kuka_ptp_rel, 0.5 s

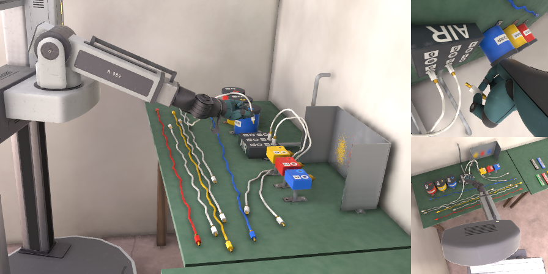R joints -11 68 35 100 -31 137, 705 211 950, 99 15 4, -12 89 -44, 0, tips 19 36 105, 19 56 103, 7 32 70, -8 29 65, -17 31 57. Torso joints 696. Base. Camera 701 -1433 1518, -10 92 -38, 99 13 5

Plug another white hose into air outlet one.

PTP_REL {A1 -7.61, A2 -0.46, A3 63.2, A4 25.86, A5 8.25, A6 3.77}
